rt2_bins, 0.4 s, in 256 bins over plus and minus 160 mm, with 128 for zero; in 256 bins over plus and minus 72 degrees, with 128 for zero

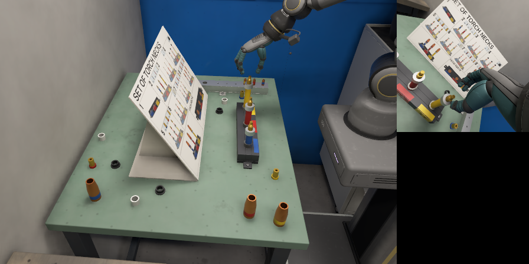R 419 -98 183, 0 0 -100, 100 2 0, 34, tips 12 16 105, 20 63 106, 5 63 106. Base. Camera 514 737 627, 6 -76 -64, -100 -7 0

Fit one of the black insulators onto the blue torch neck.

0 164 117 93 128 128 175 147 128 128 128 128 128 128 128 128 128 128 128 128
